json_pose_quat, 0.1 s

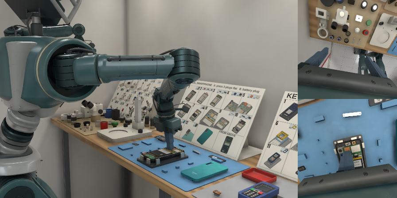R 454 -189 41, 18 0 -98, -1 -100 -1, 0. L 365 430 296, 0 0 -100, 0 -100 0, 110. Base. Camera -278 -1026 415, 59 79 -17, 80 -60 1
{"right": {"position": [0.454, -0.189, 0.041], "rotation": [0.002, -0.996, 0.006, -0.088], "gripper": 0.000}, "left": {"position": [0.365, 0.430, 0.296], "rotation": [0.000, -1.000, -0.001, 0.000], "gripper": 0.110}, "base": [0.000, 0.000, 0.000]}

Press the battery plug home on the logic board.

{"right": {"position": [0.454, -0.189, 0.033], "rotation": [0.002, -0.996, 0.007, -0.088]}, "left": {"position": [0.365, 0.430, 0.295]}}
